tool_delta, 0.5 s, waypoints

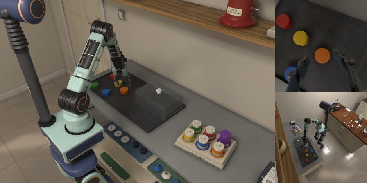R -147 975 1449, 5 94 34, 99 0 -16, 75. Base. Camera 1865, -3 59 81, 100 5 0

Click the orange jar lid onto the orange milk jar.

R483500545500501501500 B500500500
